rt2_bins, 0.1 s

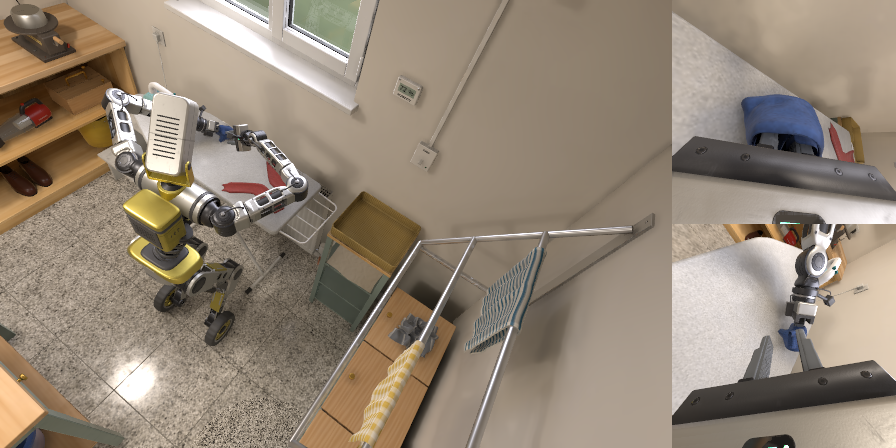R 444 83 1035, 11 83 -54, 40 46 79, 33. L 566 205 914, 68 -54 -49, -14 -76 64, 13. Base. Camera -514 -780 2195, 58 16 -80, 48 -86 18

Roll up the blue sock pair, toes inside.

0 128 128 128 128 128 128 178 126 130 128 126 129 129 224 128 128 128
